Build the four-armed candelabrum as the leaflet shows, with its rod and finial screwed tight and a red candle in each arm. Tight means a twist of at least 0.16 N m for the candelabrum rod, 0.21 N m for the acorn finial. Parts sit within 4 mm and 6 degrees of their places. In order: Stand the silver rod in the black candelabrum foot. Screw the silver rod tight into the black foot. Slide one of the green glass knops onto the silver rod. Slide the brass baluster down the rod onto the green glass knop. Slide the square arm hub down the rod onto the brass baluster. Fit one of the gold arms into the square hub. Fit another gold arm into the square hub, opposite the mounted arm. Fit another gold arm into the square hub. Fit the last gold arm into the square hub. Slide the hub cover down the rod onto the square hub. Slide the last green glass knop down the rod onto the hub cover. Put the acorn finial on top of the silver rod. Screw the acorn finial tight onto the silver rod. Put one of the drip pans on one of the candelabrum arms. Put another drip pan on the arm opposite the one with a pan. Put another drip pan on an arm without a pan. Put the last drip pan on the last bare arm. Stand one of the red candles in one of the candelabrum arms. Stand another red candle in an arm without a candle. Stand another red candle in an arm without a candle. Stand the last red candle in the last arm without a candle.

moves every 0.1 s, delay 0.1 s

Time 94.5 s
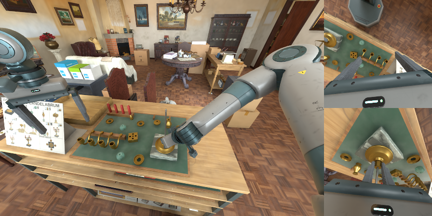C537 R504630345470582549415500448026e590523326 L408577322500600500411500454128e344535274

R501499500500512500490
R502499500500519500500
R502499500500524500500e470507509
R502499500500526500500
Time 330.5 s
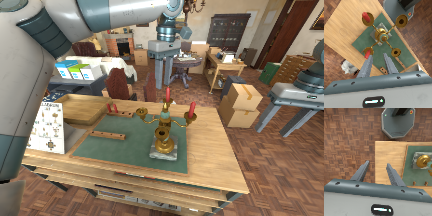C537 R597576314500600500404500528067e659527258 L498554361493600505432499427042e427501325

L444529535503510502500
L444533535503510502500
L445534534503510502500
L445534533503510502500
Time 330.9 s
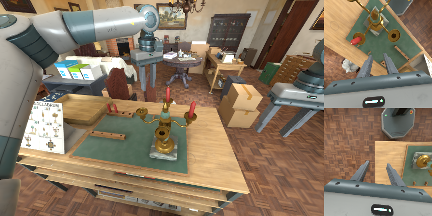C537 R597576314500600500404500528067e659527258 L480563373493599509424500435042e413508326

L445534533504510502500
L445534534504509501500
L445534534504509501500e469525497
L445534535503509501500e472524496
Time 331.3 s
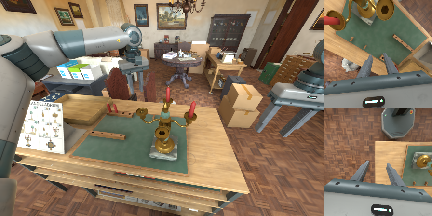C537 R598576314500600500404500528067e659527258 L463575385492599513417501444042e401517326

L445534534503510502500
L445534534503510502500
L445534534504510502500e478531498
L445534534504510502500
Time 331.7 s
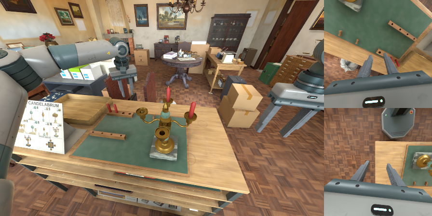C537 R598576314500600500404500528067e659527258 L445586397492598517411501454042e391525324

L445534534504510502500
L445534534503509501500
L445534534503509501500
L445534534503509502500
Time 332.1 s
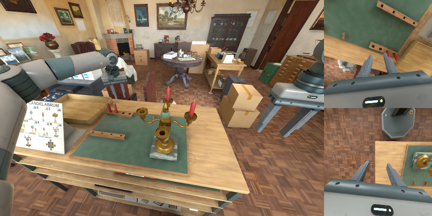C537 R598576314500600500404500528067e659527258 L429596407493598520407501463042e385535323

L447534534504510502500
L455535529504508502500
L464535522503506501500
L478525513502504501500
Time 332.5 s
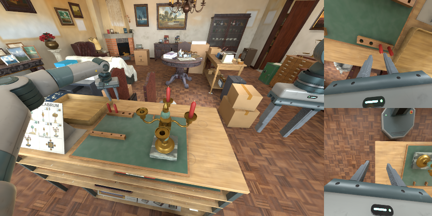C537 R598576314500600500404500528067e659527258 L411610419494597524403500475042e383543323

hold
hold
L500499499
hold
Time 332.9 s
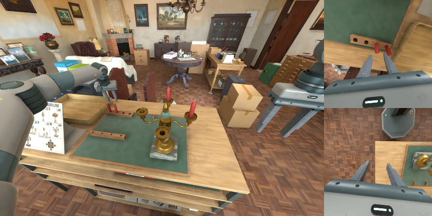C537 R598576314500600500404500528067e659527258 L407615422494597525403500477042e383547324

hold
hold
hold
L501499499
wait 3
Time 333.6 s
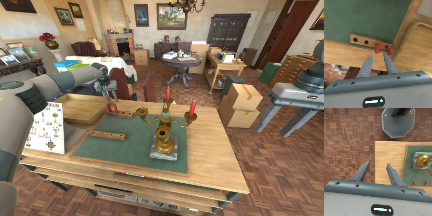C537 R598576314500600500404500528067e659527258 L407615422494597525403500477042e383547324

L500511499
L500523499
L500531498
L500532499
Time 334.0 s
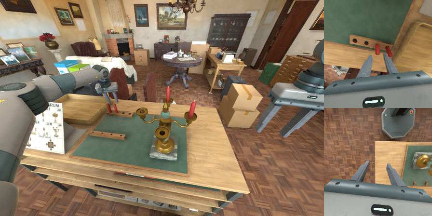C537 R598576314500600500404500528067e659527258 L407619422494597525403500477042e383549324

L500526499
L500521498
L500512499
hold
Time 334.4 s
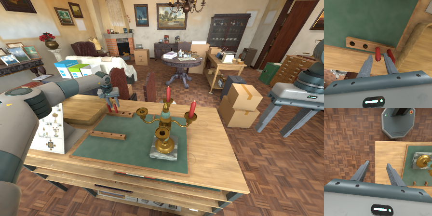C537 R598576314500600500404500528067e659527258 L407628422494597525403500477042e383553324

hold
L500499499500500500473
hold
hold
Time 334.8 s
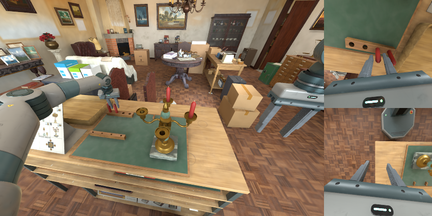C537 R598576314500600500404500528067e659527258 L407629422494597525403500477021e383554324

hold
hold
L499499498501500500495
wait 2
L500499499
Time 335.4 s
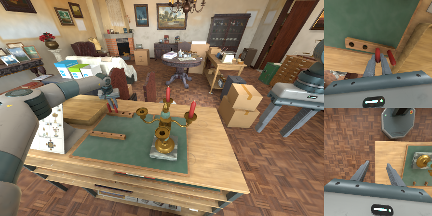C537 R598576314500600500404500528067e659527258 L407629422494596526403500477019e383554324

hold
hold
hold
L500490499
L500481498
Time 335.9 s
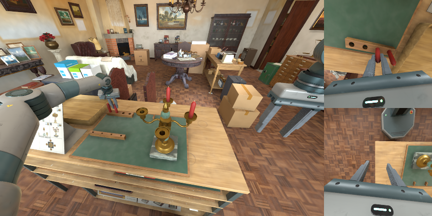C537 R598576314500600500404500528067e659527258 L407629422494596526403500477019e383554324

L502472496500501500500
L506469491500503500500
L517462481500508499500e491478493
L527457470500512499500e485475488
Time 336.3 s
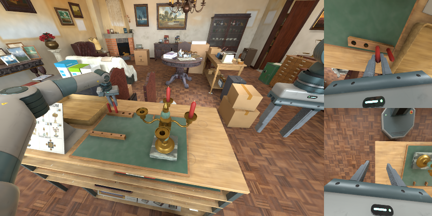C537 R598576314500600500404500528067e659527258 L408622421494596526402500478019e382551323

L534452462500516499500
L537451458499517499500
L539451457499518499500
L539451458499518499500
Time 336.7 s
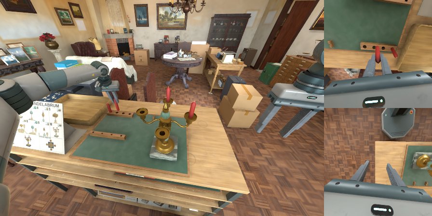C537 R598577314500600500404500528067e659527258 L416610412498596527400500491019e376543318

L539451458500518499500
L539451457499518500500
L539451457500518500500
L539450457499518499500
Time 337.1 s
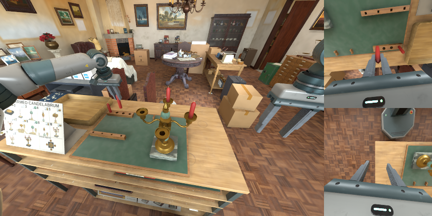C537 R598577314500600500404500528067e659528258 L431592397505596527401501514019e372536314

L539450458500518499500e504477496
L538451458499518499500e507475497
L539451458500518499500e509474498
L540451457500518499500
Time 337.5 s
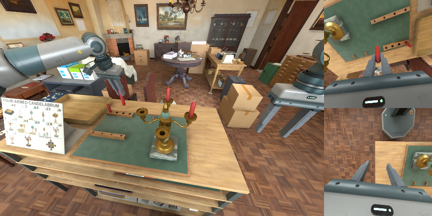C537 R598577314500600500404500528067e659528258 L442578386510596526405501531019e372528312

L541454455500518499500
L542460453500518500500
L544471452499518500500
L545480452499518500500
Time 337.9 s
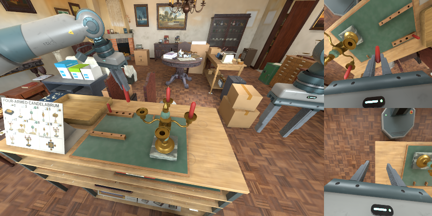C537 R598577314500600500404500528067e659527258 L455563372515596524413501549019e376520311

L545490451499518499500e516488506
L543497453500517499500
L532506464500513499500
L519512477
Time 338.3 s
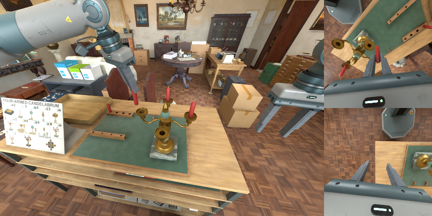C537 R598577314500600500404500528067e659527258 L471556354520596520426501568019e381515313

L508512489499504499500
hold
hold
hold
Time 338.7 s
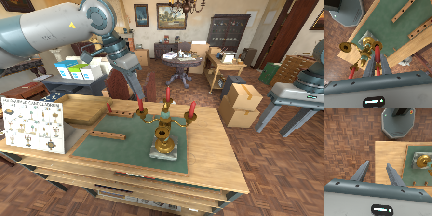C537 R598576314500600500404500528067e659527258 L477560349522596518431502573019e382516315

hold
hold
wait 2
L498499500
hold
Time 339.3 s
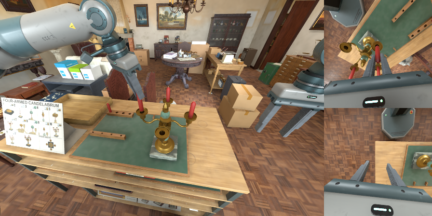C537 R598576314500600500404500528067e659527258 L477560349522596518432502573019e382516315

L498499499
hold
hold
L499502498
L500504498
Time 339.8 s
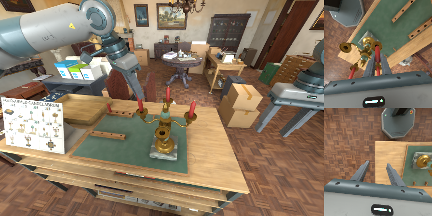C537 R598576314500600500404500528067e659527258 L476560349522596518432502573019e382516315

L500507498
L500508498
L500509498
L499509498
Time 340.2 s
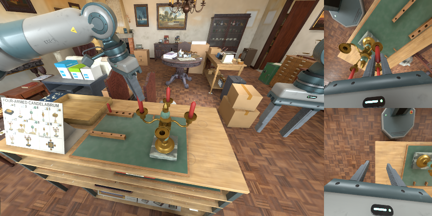C537 R598576314500600500404500528067e659527258 L477562349522596518432502573019e382517315

hold
hold
L499500499
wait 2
L499504499
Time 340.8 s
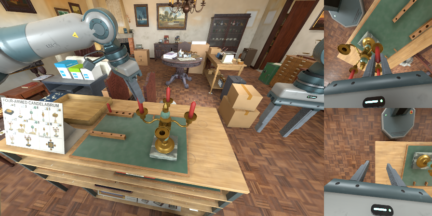C537 R598576314500600500404500528067e659527258 L477564348522596518432502573019e381518315

L499508499
L499512499
L499513499
L500512499
